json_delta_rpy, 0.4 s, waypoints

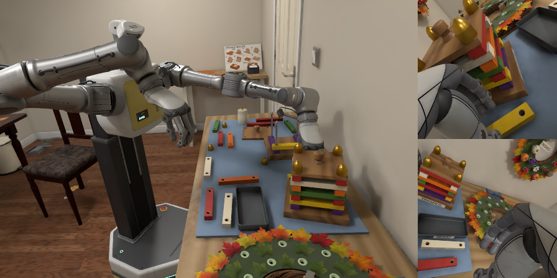R 544 -339 260, 0 0 -100, 98 -17 0, 30, tips 15 27 134, 25 74 136, 7 73 136, -11 75 132. L 833 -37 63, 0 0 -100, -46 89 0, 30, tips 15 -27 134, 25 -74 135, 6 -74 135, -11 -75 131. Base. Camera 954 -881 558, -46 78 -42, 88 47 -8

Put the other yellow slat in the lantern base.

{"right": {"position": {"x": -0.1, "y": 0.1, "z": 0.1}, "thumb": {"thumb_x": 0.3, "thumb_y": 0.0, "thumb_z": 0.0}, "index": {"index_x": 0.0, "index_y": -0.6, "index_z": 0.0}}, "left": {"position": {"x": -2.0, "y": 0.6, "z": -30.3}, "rotation": {"roll": 0.1, "pitch": 0.1, "yaw": -0.8}, "thumb": {"thumb_x": 0.0, "thumb_y": 0.7, "thumb_z": 0.0}, "index": {"index_x": -0.1, "index_y": 0.5, "index_z": 0.0}, "middle": {"middle_x": 0.0, "middle_y": 0.7, "middle_z": -0.1}}}
